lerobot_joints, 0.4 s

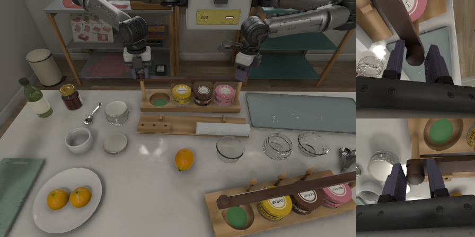R joints 115 64 -119 117 -83 80 43, 450 -337 162, 0 0 -100, -11 99 0, 34. L joints 98 28 -98 111 95 -83 -41, 454 63 162, 0 0 -100, -83 56 0, 34. Torso joints 383. Base. Camera 1133 -179 646, -68 -1 -74, -1 100 -1
{"right_j1.pos": 115.0, "right_j2.pos": 64.0, "right_j3.pos": -119.1, "right_j4.pos": 116.7, "right_j5.pos": -83.4, "right_j6.pos": 79.7, "right_j7.pos": 43.3, "right_grip.pos": 36, "left_j1.pos": 98.1, "left_j2.pos": 27.7, "left_j3.pos": -98.1, "left_j4.pos": 111.4, "left_j5.pos": 95.1, "left_j6.pos": -83.3, "left_j7.pos": -41.1, "left_grip.pos": 36, "t1.pos": 382.6, "forward.pos": 0.0, "left.pos": 0.0, "turn_left.pos": 0.0}

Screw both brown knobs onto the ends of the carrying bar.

{"right_j1.pos": 114.1, "right_j2.pos": 64.2, "right_j3.pos": -117.7, "right_j4.pos": 116.6, "right_j5.pos": -83.5, "right_j6.pos": 80.5, "right_j7.pos": -8.5, "right_grip.pos": 36, "left_j1.pos": 99.7, "left_j2.pos": 27.4, "left_j3.pos": -99.8, "left_j4.pos": 111.4, "left_j5.pos": 96.1, "left_j6.pos": -82.0, "left_j7.pos": 10.5, "left_grip.pos": 36, "t1.pos": 381.1, "forward.pos": -0.1, "left.pos": 0.1, "turn_left.pos": 0.0}
